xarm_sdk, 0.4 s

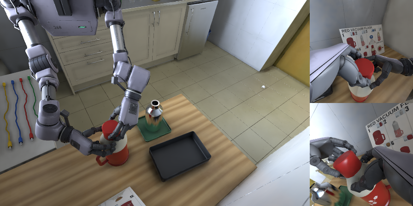R 671 162 182, -29 88 -37, 95 31 0, 76, tips 17 1 124, 24 87 125, 5 96 125, -11 41 61, -27 38 56. L 666 182 237, 6 -61 -79, -100 -9 0, 61, tips 15 -7 125, 24 -83 126, 5 -83 125, -11 -40 66, -27 -38 59. Base. Camera 1031 241 776, -65 18 -74, 19 98 7
right.set_servo_cartesian([671.4, 162.4, 182.5, 179.7, -68.2, 108.3])
right.set_gripper_position(672)
right.move_thumb(16.7, 0.9, 124.3)
right.move_index(24.2, 87.3, 125.3)
right.move_middle(5.0, 96.2, 124.9)
right.move_ring(-11.5, 41.0, 61.3)
right.move_little(-27.2, 38.0, 55.8)
left.set_servo_cartesian([665.8, 181.7, 236.7, -179.8, -38.1, -85.0])
left.set_gripper_position(544)
left.move_thumb(15.1, -6.7, 124.6)
left.move_index(23.8, -83.1, 125.7)
left.move_middle(5.0, -83.3, 125.4)
left.move_ring(-11.3, -40.0, 66.0)
left.move_little(-27.1, -37.9, 59.1)
base.move(0.0, 0.0, 0.0)

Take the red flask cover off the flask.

right.set_servo_cartesian([670.4, 162.7, 179.5, 180.0, -68.1, 108.0])
right.set_gripper_position(540)
right.move_thumb(14.7, 9.8, 125.2)
right.move_index(24.2, 83.9, 125.5)
right.move_middle(5.0, 92.6, 125.1)
right.move_ring(-11.4, 41.0, 61.2)
right.move_little(-27.1, 37.8, 56.4)
left.set_servo_cartesian([666.0, 182.3, 238.7, -179.7, -38.1, -85.0])
left.set_gripper_position(387)
left.move_thumb(17.1, -41.7, 118.6)
left.move_index(22.7, -65.9, 123.6)
left.move_middle(5.0, -66.2, 121.4)
left.move_ring(-11.4, -40.1, 60.7)
left.move_little(-27.2, -37.9, 54.8)
